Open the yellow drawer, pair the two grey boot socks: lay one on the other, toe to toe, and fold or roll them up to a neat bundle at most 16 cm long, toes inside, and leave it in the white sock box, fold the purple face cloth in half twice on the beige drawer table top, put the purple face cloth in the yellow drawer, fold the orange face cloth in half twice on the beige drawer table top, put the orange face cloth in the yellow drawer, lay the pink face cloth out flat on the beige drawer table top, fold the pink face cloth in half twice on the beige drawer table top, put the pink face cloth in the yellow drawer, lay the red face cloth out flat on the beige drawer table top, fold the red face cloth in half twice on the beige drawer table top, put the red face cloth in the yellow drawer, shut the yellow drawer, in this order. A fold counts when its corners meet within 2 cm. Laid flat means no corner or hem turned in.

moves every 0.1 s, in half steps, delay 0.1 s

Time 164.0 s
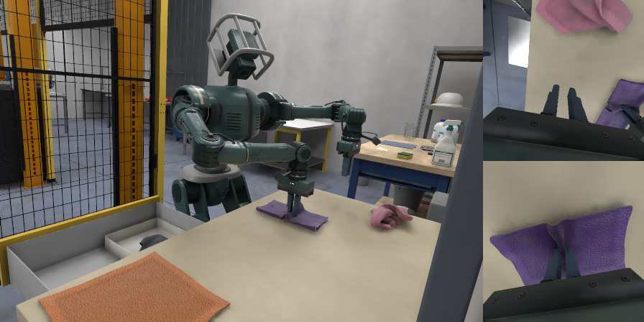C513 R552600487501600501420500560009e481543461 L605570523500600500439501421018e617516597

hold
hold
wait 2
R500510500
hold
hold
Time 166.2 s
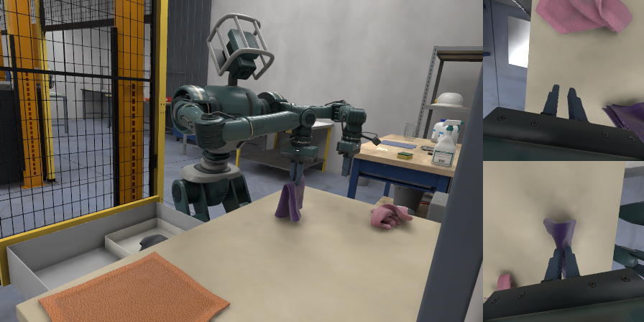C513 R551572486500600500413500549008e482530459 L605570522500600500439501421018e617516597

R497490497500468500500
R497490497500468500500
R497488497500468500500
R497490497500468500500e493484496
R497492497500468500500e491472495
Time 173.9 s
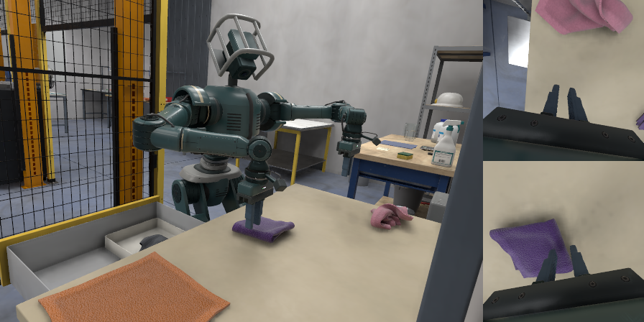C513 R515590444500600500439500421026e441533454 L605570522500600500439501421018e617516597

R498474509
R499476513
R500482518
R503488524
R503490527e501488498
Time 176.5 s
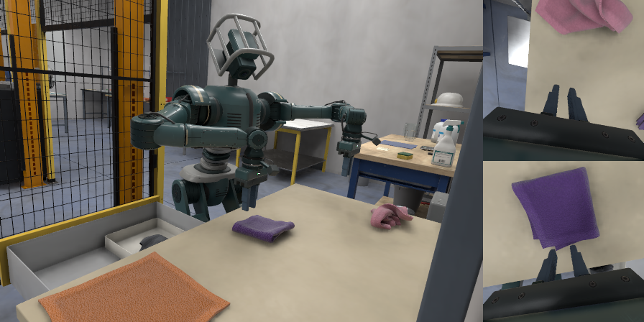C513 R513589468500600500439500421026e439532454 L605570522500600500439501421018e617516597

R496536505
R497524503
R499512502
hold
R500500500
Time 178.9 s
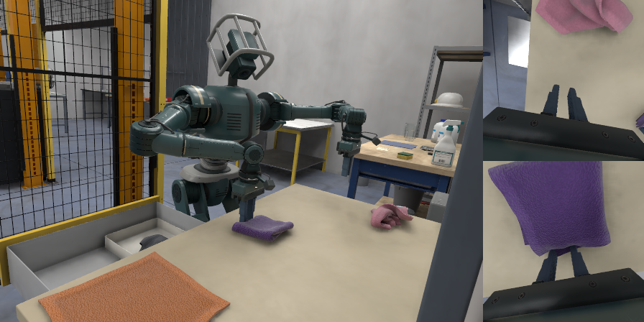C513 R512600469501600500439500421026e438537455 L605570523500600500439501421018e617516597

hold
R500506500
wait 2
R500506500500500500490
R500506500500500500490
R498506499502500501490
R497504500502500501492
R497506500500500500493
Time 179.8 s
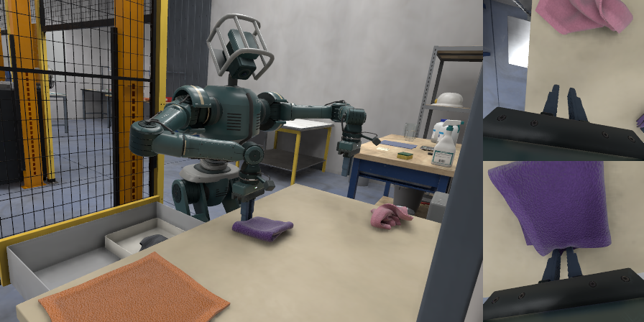C513 R512600469501600501439501421008e438537455 L605570523500600500439501421018e617516597

hold
R498504499499500502495
R498506499
R500506500502500501500
hold
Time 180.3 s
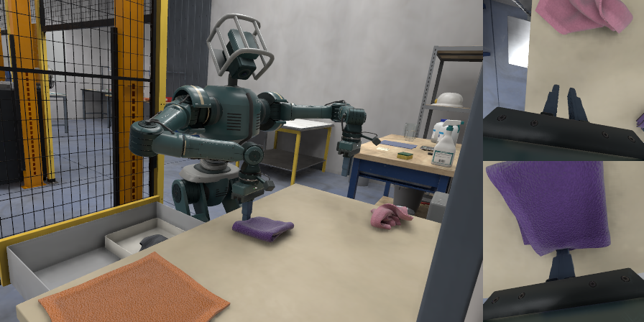C513 R512600469501600500439500421000e438537455 L605570523500600500439501421018e617516597

hold
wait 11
R498496499
R496490499
R494486498499500502500
R494482498
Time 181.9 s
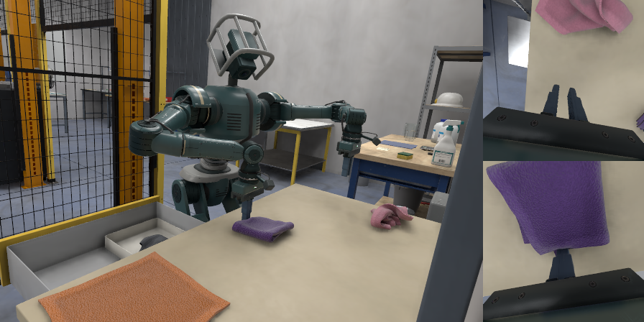C513 R511598469500600500439500421000e438536455 L605570522500600501439501421018e617516597

hold
hold
R500500500
hold
R500500500500500500533
R500498500
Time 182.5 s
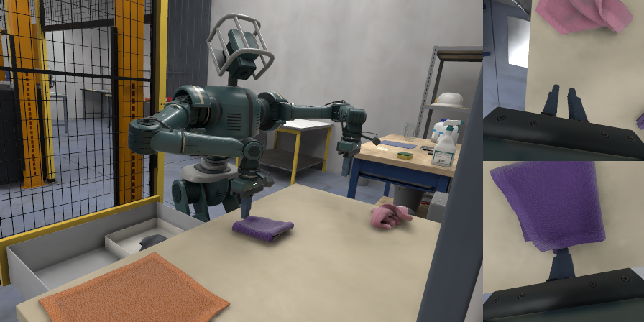C513 R511597469500600500439500421000e438536455 L605570522500600500439501421018e617516597

R497498500
R496496499
R494494498
R495492496
R494494498
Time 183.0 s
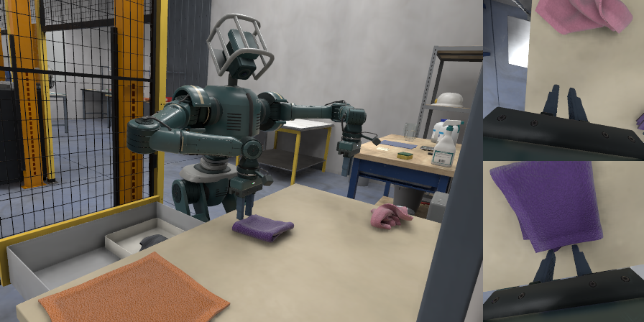C513 R510596468500600500439500421033e437535455 L605570522500600500439501421018e617516597

R496496499
R498496499
hold
R500500500
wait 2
R500504500500498500500
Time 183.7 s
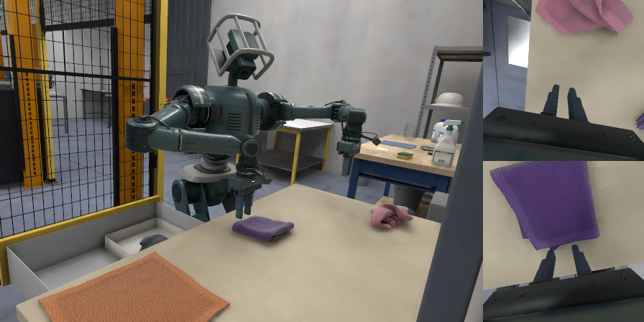C513 R509595468500600500439500421033e436535455 L605570522500600500439501421018e617516597

R501506498500496500500
R504510498500494500500
R504514498500494500500
R503516500500496500500
R500516500
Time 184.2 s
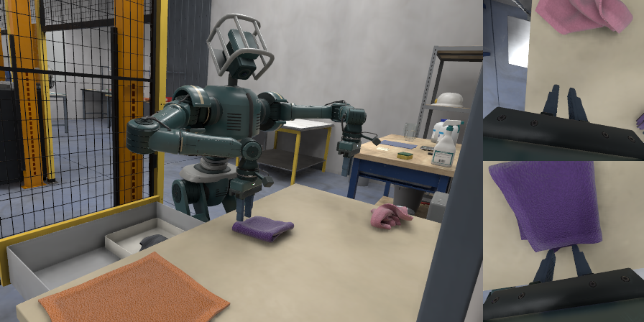C513 R510598468500600500443500418033e436536455 L605570522500600500439501421018e617516597

R500512500
R500508500
hold
R500502500
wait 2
R500502500
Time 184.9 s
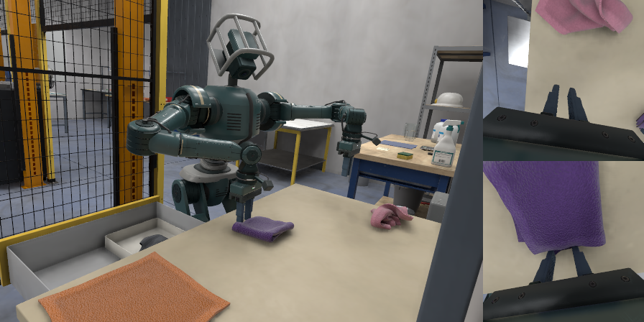C513 R510600468500600500443500418033e436537455 L605570522500600500439501421018e617516597

R500504500
R500506500
R500508500
R500508500
hold
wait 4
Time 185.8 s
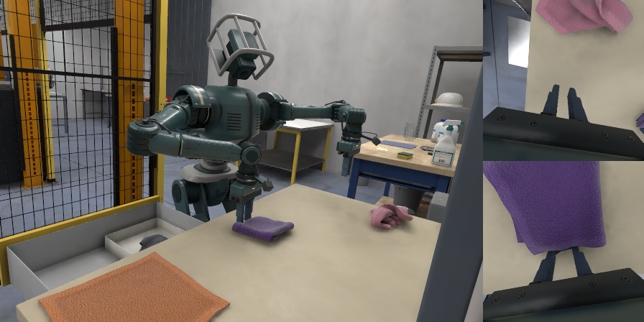C513 R510600468500600500443500418033e437537455 L605570523500600500439501421018e617516597

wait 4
R500506500500500500490
R500506500500500500490
R498508499500500500490
R497508500502500501490
R497506500502500501491
R497508500502500501493
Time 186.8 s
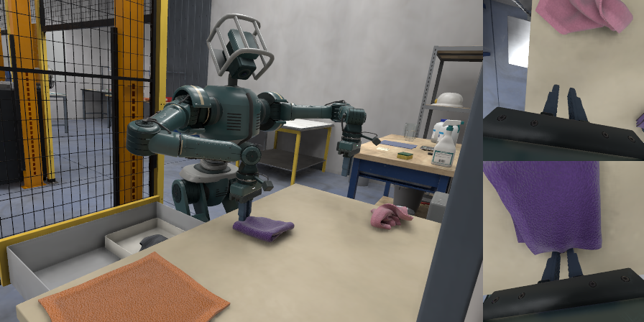C513 R510600468501600500443500418014e436537456 L605570523500600500439501421018e617516597

R497508500500500500495
hold
hold
hold
hold
R499506502502500501490
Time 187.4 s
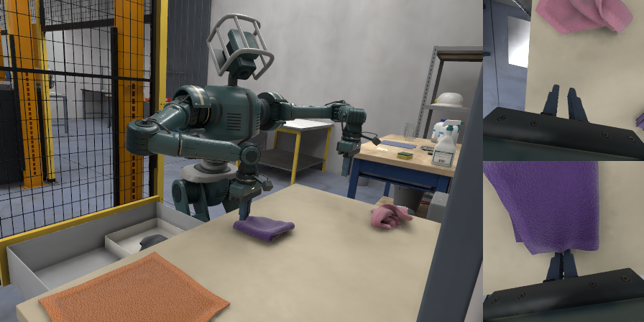C513 R510600467501600499443500418004e436537456 L605570523500600500439501421018e617516597

R499508502
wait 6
R499506502
hold
R499508502
hold
hold
hold
hold
R499492502
R497482503
R499466504500498503500
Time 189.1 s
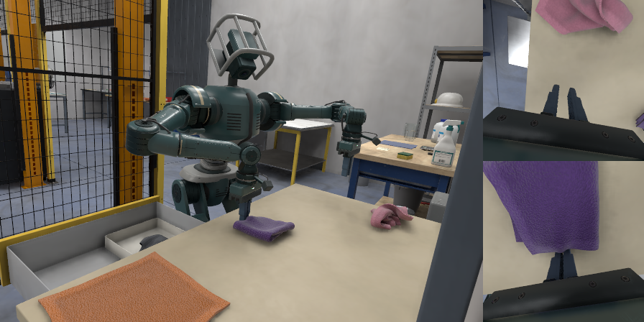C513 R510600468501600500443501418003e436537456 L605570523500600500439501421018e617516597

R500452503
R502446504
R500446503502500501500
R504444501502502501500
R508446499
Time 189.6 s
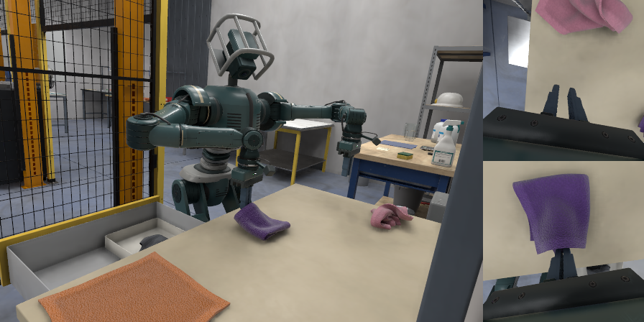C513 R510587469500600500444500417003e436532455 L605570522500600500439501421018e617516597

R511446499499502502500
R510446501499504502500
R510446501
R511448499500502500500
R511448499500502500500
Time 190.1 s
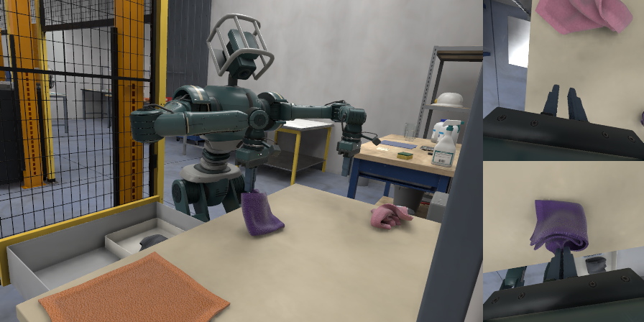C513 R513573469499600500442500419003e440527454 L605570522500600500439501421018e617516597

R511448499500504500500
R511446499
R510446498500502500500e514468499
R511446499500502500500e511460499
R513446501e513458501
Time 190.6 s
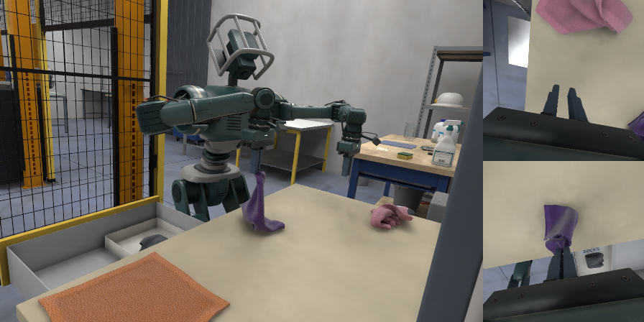C513 R516558468499600500440500420003e445521453 L605570522500600501439501421018e617516597

R511448502e513452503
R513448501e512450505
R511446499e512448508
R511446499e511450509
R513448501e512452511
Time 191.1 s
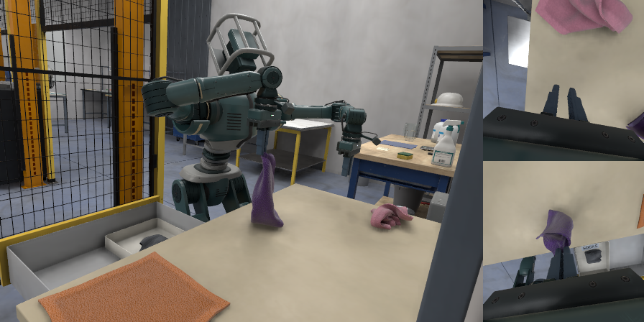C513 R519544468499600500439500421003e448508454 L605570522500600500439501421018e617516597

R513448501e511452512
R511446502e511452515
R510446501e510452516
R513448501e511452518
R513448501e511452521
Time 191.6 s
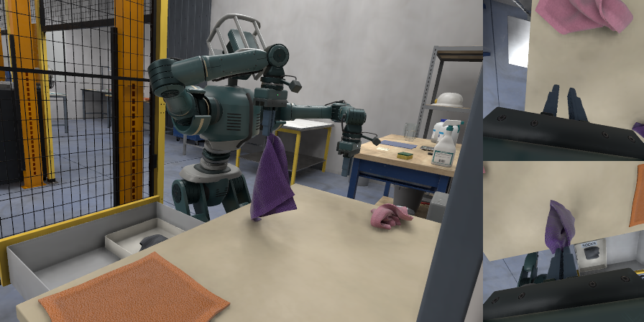C513 R522529468499600500439500420003e451495458 L605570523500600501439501421018e617516597

R513446501e511454523
R510448501e510458522
R510458501e511468518
R507470501
R503484500
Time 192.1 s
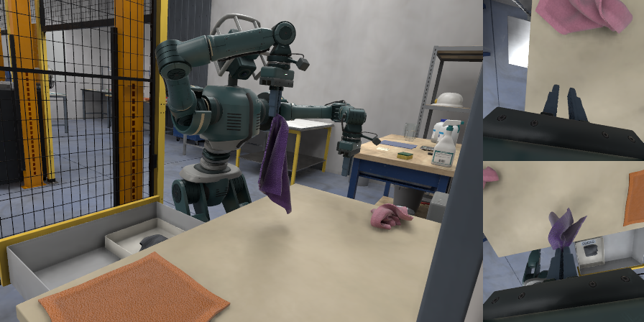C513 R525516469499600500439500421003e454483463 L605570523500600500439501421018e617516597

hold
hold
hold
hold
hold
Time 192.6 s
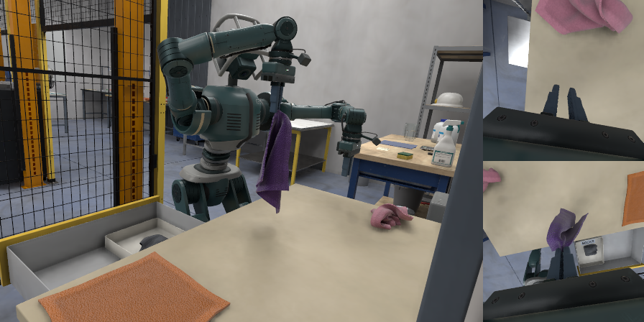C513 R526514469499600500439500421003e455483464 L605570522500600500439501421018e617516597

hold
hold
hold
hold
hold
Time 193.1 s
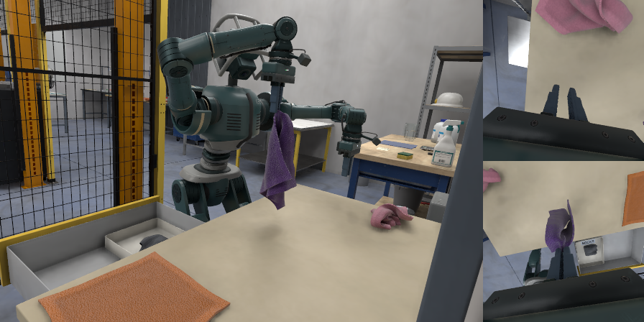C513 R526514469499600500439500421003e455483464 L605570522500600500439501421018e617516597

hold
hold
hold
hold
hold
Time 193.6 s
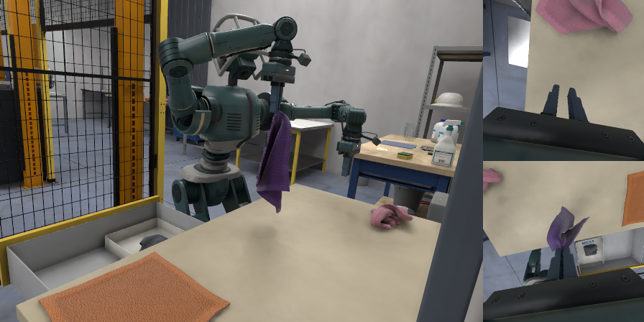C513 R526514469499600500439500421003e455483464 L605570522500600500439501421018e617516597

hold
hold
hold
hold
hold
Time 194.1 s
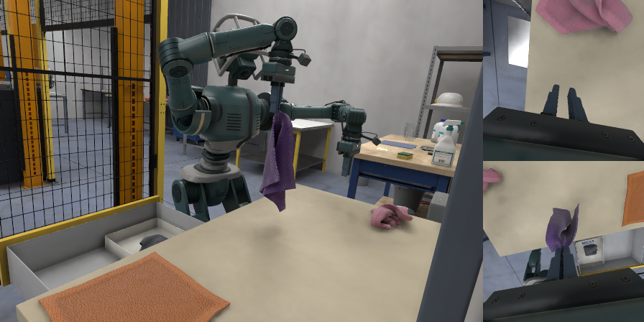C513 R526514469499600500439500421003e455483464 L605570522500600500439501421018e617516597

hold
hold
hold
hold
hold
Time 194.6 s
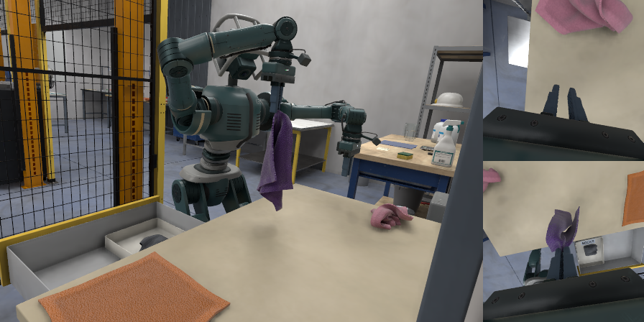C513 R526514469499600500439500421003e455483464 L605570522500600500439501421018e617516597

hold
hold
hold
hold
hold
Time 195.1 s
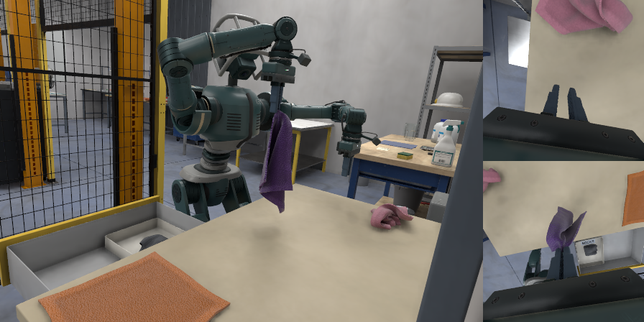C513 R526514469499600500439500421003e455483464 L605570522500600500439501421018e617516597

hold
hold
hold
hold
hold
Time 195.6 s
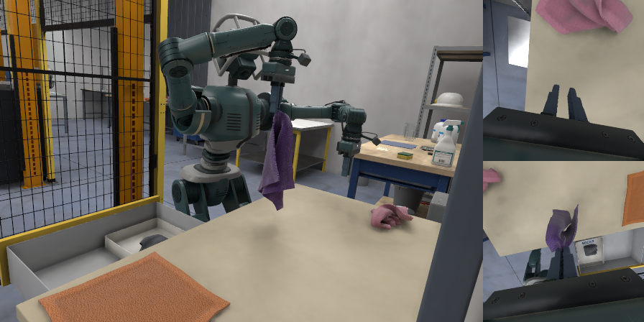C513 R526514469499600500439500421003e455483464 L605570522500600500439501421018e617516597

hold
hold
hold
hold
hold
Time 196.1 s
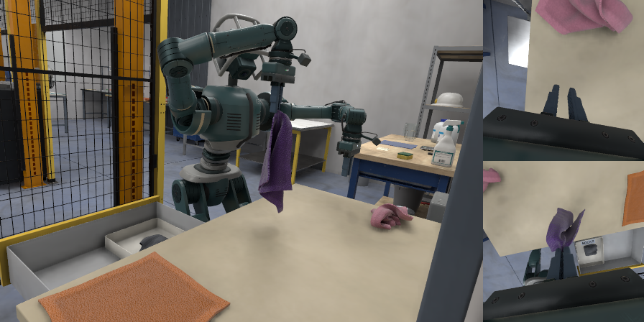C513 R526514469499600500439500421003e455483464 L605570522500600500439501421018e617516597

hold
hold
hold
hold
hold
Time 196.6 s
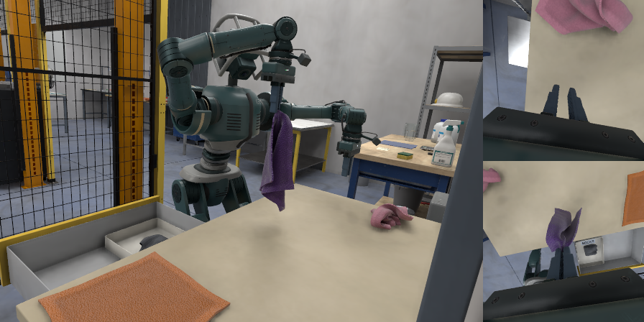C513 R526514469499600500439500421003e455483464 L605570522500600500439501421018e617516597

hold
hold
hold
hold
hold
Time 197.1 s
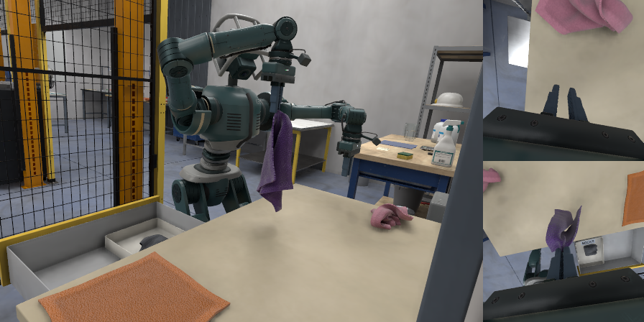C513 R526514469499600500439500421003e455483464 L605570522500600500439501421018e617516597

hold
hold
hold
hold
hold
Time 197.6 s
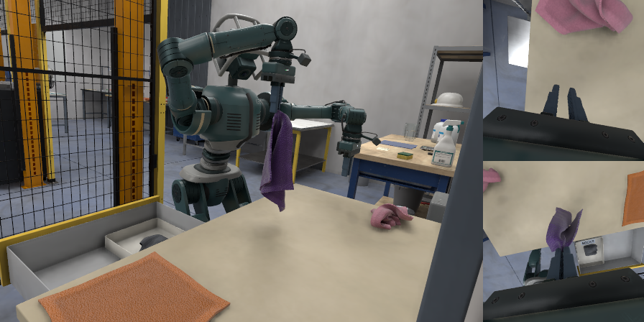C513 R526514469499600500439500421003e455483464 L605570522500600500439501421018e617516597

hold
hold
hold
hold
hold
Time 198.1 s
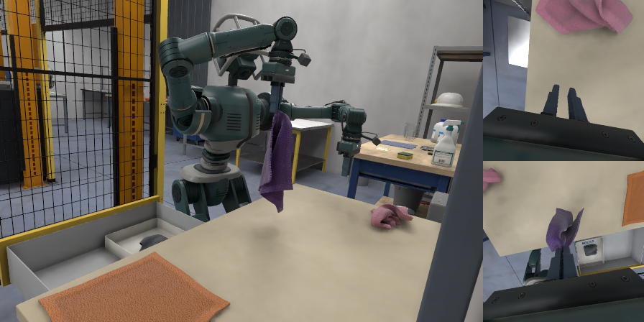C513 R526514469499600500439500421003e455483464 L605570522500600500439501421018e617516597

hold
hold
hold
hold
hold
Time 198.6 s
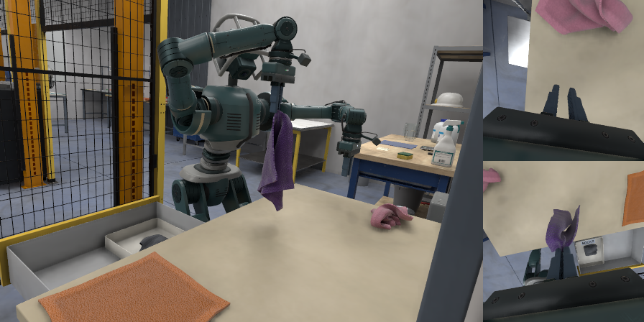C513 R526514469499600500439500421003e455483464 L605570522500600500439501421018e617516597

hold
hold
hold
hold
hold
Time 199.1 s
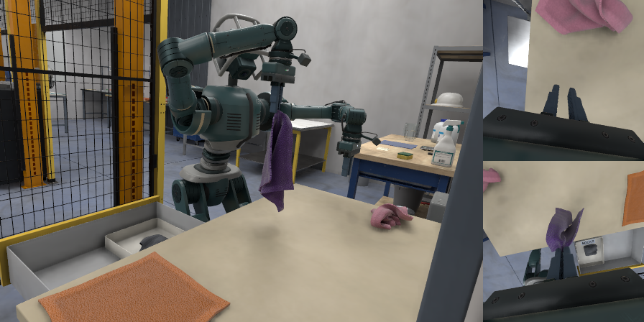C513 R526514469499600500439500421003e455483464 L605570522500600500439501421018e617516597

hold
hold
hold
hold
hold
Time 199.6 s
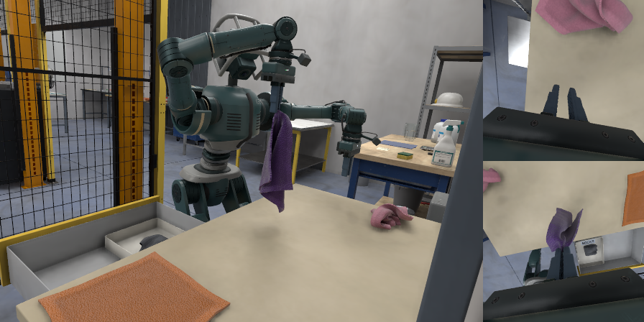C513 R526514469499600500439500421003e455483464 L605570522500600500439501421018e617516597

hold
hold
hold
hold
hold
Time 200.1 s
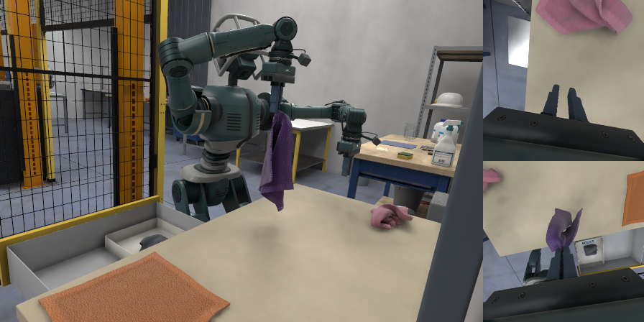C513 R526514469499600500439500421003e455483464 L605570522500600500439501421018e617516597

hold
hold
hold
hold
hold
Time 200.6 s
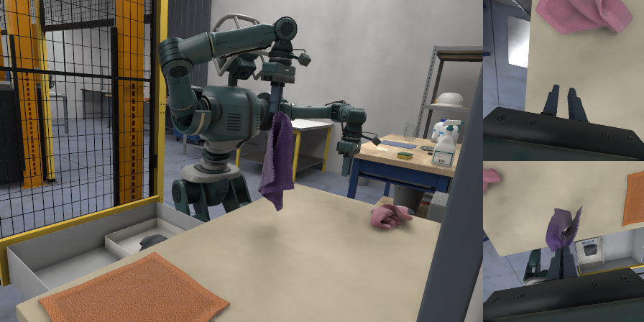C513 R526514469499600500439500421003e455483464 L605570522500600500439501421018e617516597

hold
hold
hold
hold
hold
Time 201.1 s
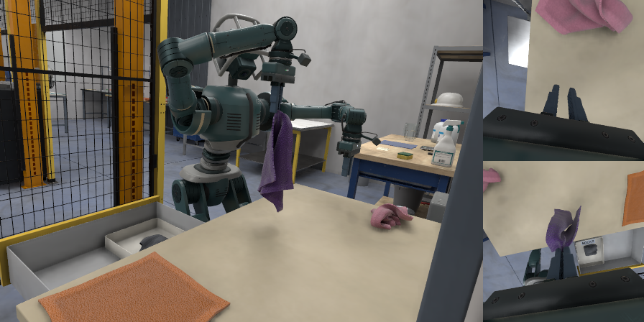C513 R526514469499600500439500421003e455483464 L605570522500600500439501421018e617516597

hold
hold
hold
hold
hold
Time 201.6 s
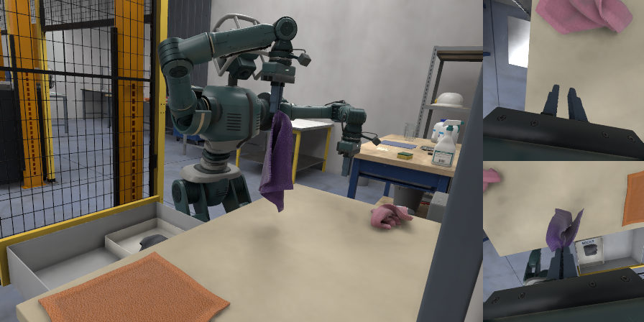C513 R526514469499600500439500421003e455483464 L605570522500600500439501421018e617516597

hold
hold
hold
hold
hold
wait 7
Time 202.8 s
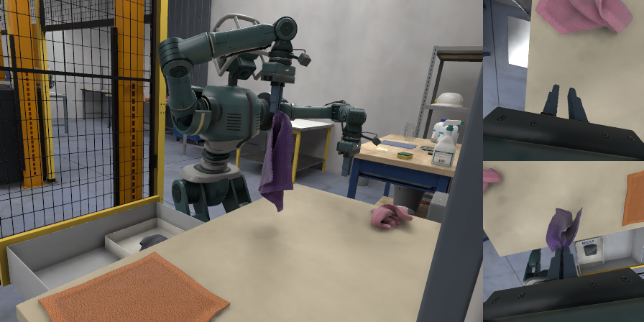C513 R526514469499600500439500421003e455483464 L605570522500600500439501421018e617516597

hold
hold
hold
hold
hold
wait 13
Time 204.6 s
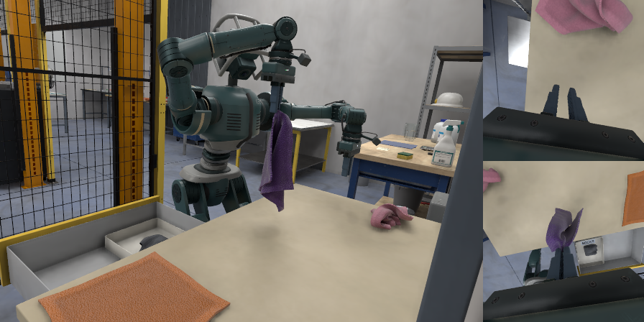C513 R526514469499600500439500421003e455483464 L605570522500600500439501421018e617516597

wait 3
R506500508500498500500 L503500500500498503531
R511500518500496500500 L503500500500496506500
R517500529500494500500 L504500501501494508500
R521498534500492500500 L507498501501492511500
R522498538500490500500 L507498501501492511500
R522500538500490500500 L506498500501492511500
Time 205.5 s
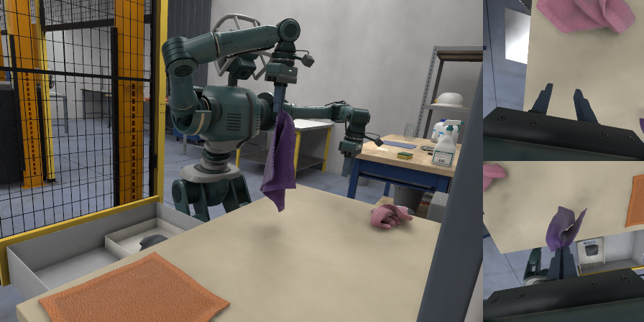C513 R529514474499600500443500418003e459482464 L606570522494600501442497418046e617517597

R522500538500490500500 L506498500502492513500
R522500538500490500500 L506498500502492513500
R522500538500490500500e523488513 L507500501501492511500
R522500538501490498500e522486514 L507500501501490511500
R522498538500492497500 L507498501502490513500
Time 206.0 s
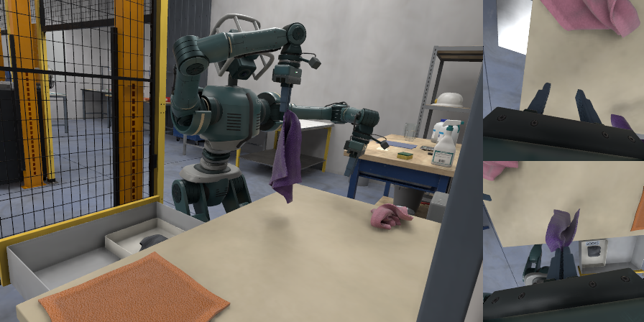C513 R535514484499600500451500413003e465480467 L608570522483599501449492414049e617518597

R522500538498490499500 L507496498502492513500
R522500538500490500500 L504498498502492515500
R522502538500490500500 L502498501502492515500
R522504538500490500500 L500498500505490515500
R522504538500488500500 L500496500507490517500
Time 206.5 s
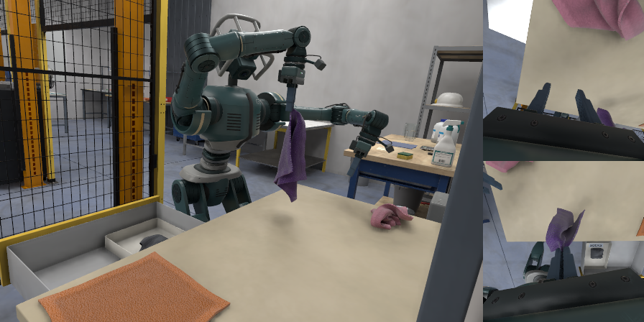C513 R541514495500600500458500409003e473477470 L609569523470595501458488410049e617520597

R522504538500488500500 L500498500505490518500
R522504538500490500500 L500498500505490518500
R522504538501490498500 L500496500505490518500
R521504537501490498500e527492518 L500496500505490518500
R521504537500490500500 L500496500505490518500
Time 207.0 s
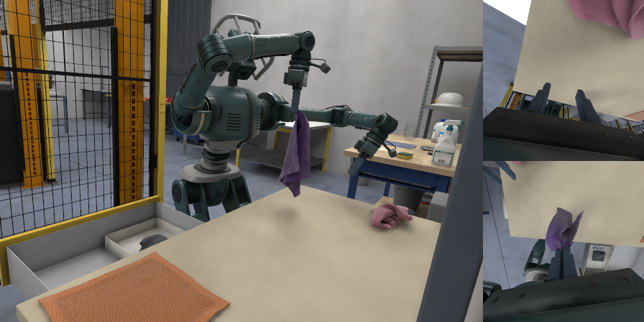C513 R547515505500600500468500405003e481477474 L609568523455589503469487406049e617521594

R521504540500490500500 L500496500505490518500
R522506538500488500500 L500496500507490517500
R521506537500488500500 L498496499507492517500
R518508534500492500500 L493498499507492519500
R516512527501494498500 L484500497507490522500
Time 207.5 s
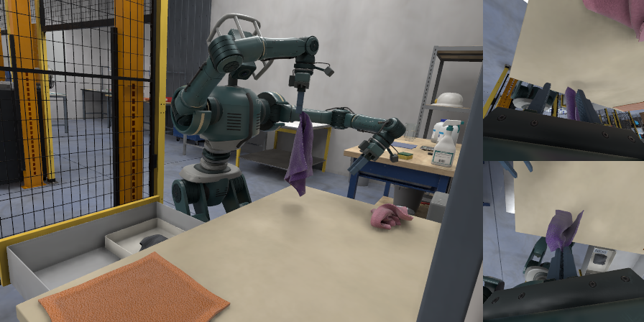C513 R553516515500600500477500403003e489476479 L609567522440580503479488403049e616524592

R511520518 L471502493510488525500
R505526510500498500500 L460504491513490528500
R503528508 L453506490515490529500
R503526508e504502501 L455504490513490528500
R502522507 L464504492510492522500
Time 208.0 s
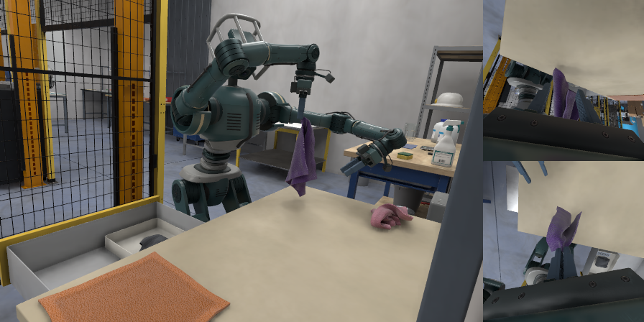C513 R555522520500600500480500402003e492478481 L601568521423563504491495401049e615529589

R500514503 L476502494508494515500
R500508503 L487500497505496510500
L496500499
R500500500
L500500500
